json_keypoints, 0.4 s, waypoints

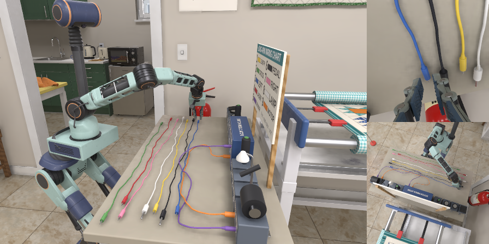R 433 534 46, -12 48 -87, -96 -26 -1, 21. Base. Camera 918 -838 548, -37 86 -35, 92 39 0
{"arm": {"points": [448.3, 476.0, 150.1, 453.1, 538.9, 46.0, 413.8, 528.2, 45.7]}, "base": [0.0, 0.0, 0.000]}

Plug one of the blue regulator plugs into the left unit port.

{"arm": {"points": [449.6, 476.0, 129.8, 453.6, 539.2, 25.9, 414.3, 528.5, 25.9]}, "base": [-0.4, 0.1, 0.000]}
